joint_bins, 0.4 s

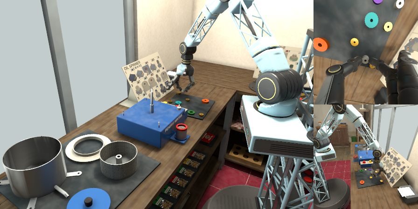R joints 54 41 4 103 -2 35 -48, 492 -520 82, 4 0 -100, 100 -3 4, 16, tips 0 -22 176, 30 102 174, 0 17 178, -30 104 173. Torso joints 476. Base. Camera 376 1022 755, 17 -87 -46, -98 -20 1

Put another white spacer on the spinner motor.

98 108 128 141 127 134 153 2 128 128 128 128 128 128 128 128 128 128 128 128 128 128 128 128
